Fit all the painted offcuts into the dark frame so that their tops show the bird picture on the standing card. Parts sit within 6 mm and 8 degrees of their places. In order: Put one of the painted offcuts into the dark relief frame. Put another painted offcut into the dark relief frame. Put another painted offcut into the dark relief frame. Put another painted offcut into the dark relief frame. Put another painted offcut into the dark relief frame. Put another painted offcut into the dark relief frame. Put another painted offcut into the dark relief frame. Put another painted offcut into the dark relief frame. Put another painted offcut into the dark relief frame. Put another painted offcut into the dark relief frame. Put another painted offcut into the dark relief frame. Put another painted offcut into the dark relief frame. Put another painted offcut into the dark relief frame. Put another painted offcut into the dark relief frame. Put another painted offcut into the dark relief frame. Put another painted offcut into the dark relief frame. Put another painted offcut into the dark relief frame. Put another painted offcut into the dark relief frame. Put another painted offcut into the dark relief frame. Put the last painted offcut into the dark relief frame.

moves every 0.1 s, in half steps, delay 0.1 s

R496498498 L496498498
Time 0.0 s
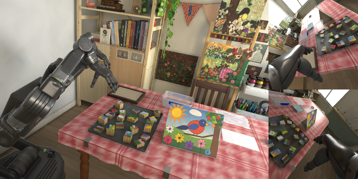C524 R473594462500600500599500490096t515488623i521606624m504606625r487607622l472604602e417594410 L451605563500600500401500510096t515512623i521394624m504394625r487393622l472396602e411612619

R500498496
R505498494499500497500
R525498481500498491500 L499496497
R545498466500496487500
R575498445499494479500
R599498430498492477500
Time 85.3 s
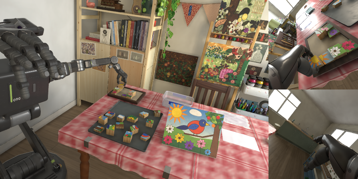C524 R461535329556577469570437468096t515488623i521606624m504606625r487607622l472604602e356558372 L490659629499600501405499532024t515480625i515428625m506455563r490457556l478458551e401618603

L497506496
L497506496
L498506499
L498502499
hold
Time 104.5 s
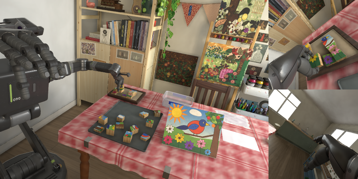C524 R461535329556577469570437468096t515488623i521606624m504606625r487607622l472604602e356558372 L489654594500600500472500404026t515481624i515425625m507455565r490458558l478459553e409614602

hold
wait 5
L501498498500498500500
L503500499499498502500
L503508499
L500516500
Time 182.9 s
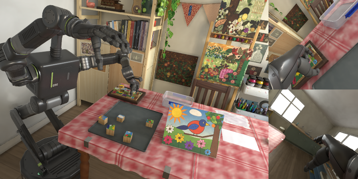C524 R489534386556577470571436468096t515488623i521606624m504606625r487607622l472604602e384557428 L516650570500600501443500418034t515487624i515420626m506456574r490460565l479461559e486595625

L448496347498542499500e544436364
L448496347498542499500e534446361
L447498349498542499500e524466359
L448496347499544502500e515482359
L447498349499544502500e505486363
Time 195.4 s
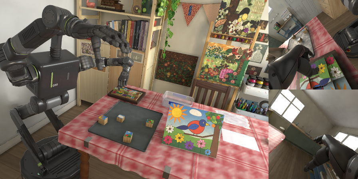C524 R489534386556577470571437468096t515488623i521606624m504606625r487607622l472604602e384557428 L489650589500600500524500597028t515483624i515424625m506456574r490460565l479461559e439622657

L466498347498512499500e599446467
L465496344498512499500i500499500e613434454
L463498343498512499500
L465498344498512499500
L465496344498512499500
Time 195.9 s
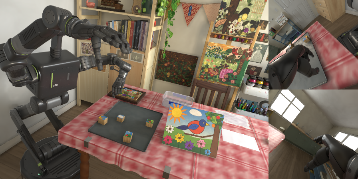C524 R489535386556577470571437468096t515488623i521606624m504606625r487607622l472604602e384558428 L482650554500600501534499594028t515483624i515424625m506456574r490460566l479461559e462608648

L463498343498512499500e620416371
L463498343496512498500e605418353
L465498344496512498500e588428340
L468498348498512499500e569448336
L470506362497510501500e550464347
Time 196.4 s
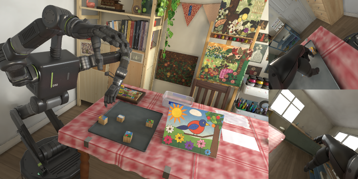C524 R489535386556577470571437468096t515488623i521606624m504606625r487607622l472604602e384557428 L475650518500600501543499590028t515483624i515424625m506456574r490460566l479461559e489589618

L475518384497508501500
L481524418496506498500
L487526452
L495518478
hold
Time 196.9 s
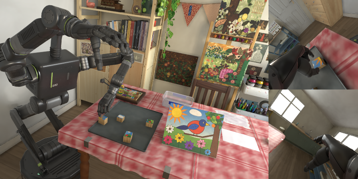C524 R489535385556577470570437468096t515488623i521606624m504606625r487607622l472604602e384557428 L471655496500600501548499588028t515483624i515424625m506456574r490460566l479461559e497585590

hold
hold
hold
L497506501499502502500
L496516503
L496524503
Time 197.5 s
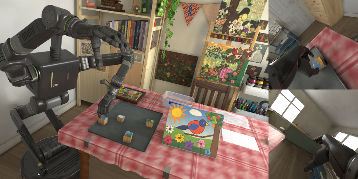C524 R489534385556577470570437468096t515488623i521606624m504606625r487607622l472604602e384557428 L471656496500600500548500588028t515483624i515424625m506456574r490460566l479461559e497586589

L498526504t500497500i500502500
L497520501t500495500i500505500
L499512502
Lt500496500i500504500
L499500502t500497500i500501500
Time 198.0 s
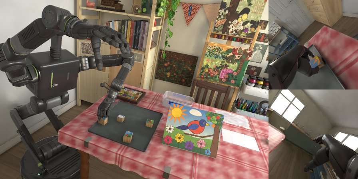C524 R489535385556577470571437468096t515488623i521606624m504606625r487607622l472604602e384557428 L470661496500600500549500587023t515480624i515427625m506456574r490460566l479461559e498589589

Li500504500
Lt500491499i501511498m500500497r500500498l500500498
Lt501485497i502517496r500500497
Lt501484497m500500497l501500497
Lt501482496i502518496m500500497r500500497
Li502517496m500500497r500500497l501499498
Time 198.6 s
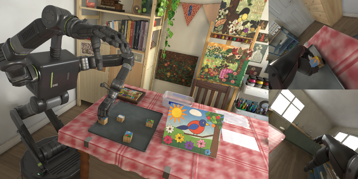C524 R489535385556577470571437468096t515488623i521606624m504606625r487607622l472604602e384557428 L471662496500600500549501587020t515478624i516429625m506456571r490460563l479461557e498589589

Lm500500497l501499498
L499500502m500500497r500500497l500500498
Lm500500497l500500498
hold
Lm500500497r500499497l500499498
hold
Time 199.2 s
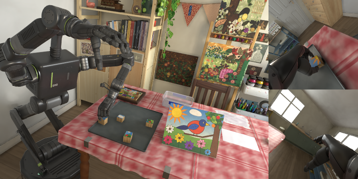C524 R489535385556577470571437468096t515488623i521606624m504606625r487607622l472604602e384557428 L471662496500600500549501587020t515477624i516429625m507456566r490460559l479460553e498589589

hold
L498484504m500499498r500499499l500499499
L501466507501500498500
L507432523e490472535
L516412545t502483496r500499499e483470559
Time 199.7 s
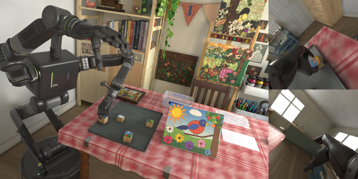C524 R489535385556577470571437468096t515488623i521606624m504606625r487607622l472604602e384557428 L471658497500600500549500587020t515477624i516429625m507455563r490458557l478458551e498588590

L531420581500498500500e476486597
L543444611500496500500e468514624
L552472637502494501500e454538644
L556488648e440550646
L554498654502496501500e428558639
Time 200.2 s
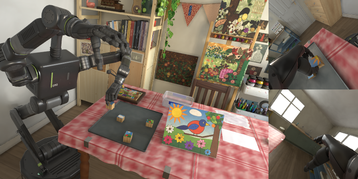C524 R489534386556577470571436468096t515488623i521606624m504606625r487607622l472604602e384557428 L480644519500600500546500589020t515477624i516429625m507455562r490458556l478458551e491588613

L551500654502496501500
L548500657502494501500
L545498658
L540498658503496499500e403564578
L538498659503496499500e408566563
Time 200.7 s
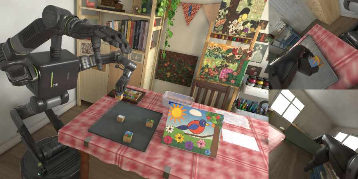C524 R489534386556577470571437468096t515488623i521606624m504606625r487607622l472604602e384557428 L491644556500600499543501590020t516477624i516429625m507455562r490458556l478458551e471602642

L534500658503494499500e415566549
L531498659502494501500
L525500662
L521498662502496501500
L519498661504496500500
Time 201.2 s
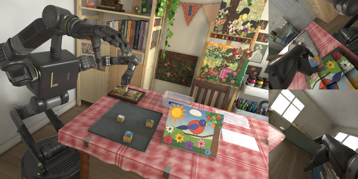C524 R489534386556577470571437468096t515488623i521606624m504606625r487607622l472604602e384557428 L498645593500600499539501592020t516477624i516429625m507455562r490458556l478458551e451616654

L517500656504494500500e459496516
L514510635e468476516
L510520611e475466515
L506522571503498499500e485468508
L503518541e491478505
